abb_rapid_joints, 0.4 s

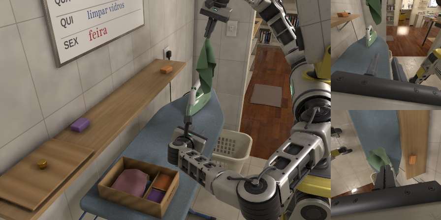R joints 140 32 -99 81 -64 104 -38, 446 -167 1362, 28 -2 -96, 96 -5 28, 2. L joints 67 63 -82 102 159 -54 -106, 410 117 1081, -7 -97 -22, -97 11 -21, 30. Torso joints 484. Base. Camera 236 941 1653, 30 -81 -50, -94 -33 -2
T_ROB_R: MoveAbsJ [139.8,32.0,-99.2,80.5,-63.8,104.2,-37.8], vmax, fine, tool0;
T_ROB_R: g_MoveTo 1.8;
T_ROB_L: MoveAbsJ [67.2,63.4,-81.8,101.5,158.9,-54.3,-105.7], vmax, fine, tool0;
T_ROB_L: g_MoveTo 30.3;
Set_torso [484.1];
Set_base [0.0,0.0,0.0];

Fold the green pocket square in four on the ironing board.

T_ROB_R: MoveAbsJ [138.2,28.5,-99.2,84.0,-58.6,103.1,-30.3], vmax, fine, tool0;
T_ROB_R: g_MoveTo 2.8;
T_ROB_L: MoveAbsJ [57.3,61.9,-73.9,102.0,162.9,-54.2,-106.9], vmax, fine, tool0;
Set_torso [483.0];
